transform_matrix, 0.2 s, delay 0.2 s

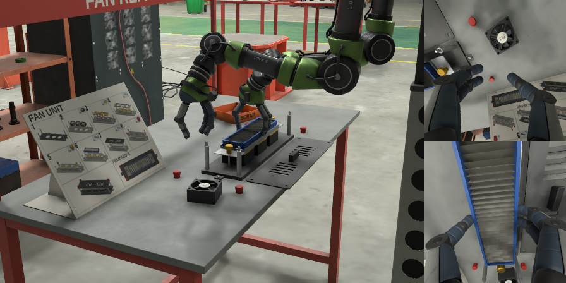R 449 4 91, 0 0 -100, -100 0 0, 73, tips 0 -46 145, 12 44 147, -12 44 147. L 470 346 178, 0 0 -100, 42 91 0, 41, tips 0 30 145, 12 -29 147, -12 -28 146. Base. Camera -259 1625 647, 44 -84 -32, -89 -46 -1
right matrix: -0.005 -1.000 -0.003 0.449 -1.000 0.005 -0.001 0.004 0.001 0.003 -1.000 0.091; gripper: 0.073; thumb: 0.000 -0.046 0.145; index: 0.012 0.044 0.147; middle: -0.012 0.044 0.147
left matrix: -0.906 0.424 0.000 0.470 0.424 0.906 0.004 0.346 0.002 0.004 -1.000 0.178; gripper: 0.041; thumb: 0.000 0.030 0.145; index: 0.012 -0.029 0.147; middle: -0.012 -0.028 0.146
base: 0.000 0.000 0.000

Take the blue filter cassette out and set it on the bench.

right matrix: -0.005 -1.000 -0.003 0.449 -1.000 0.005 0.000 0.004 0.000 0.003 -1.000 0.104; gripper: 0.057; thumb: 0.000 -0.031 0.144; index: 0.012 0.031 0.146; middle: -0.012 0.032 0.146
left matrix: -0.906 0.424 0.000 0.470 0.424 0.906 0.004 0.345 0.002 0.004 -1.000 0.178; gripper: 0.042; index: 0.012 -0.030 0.146; middle: -0.012 -0.029 0.146
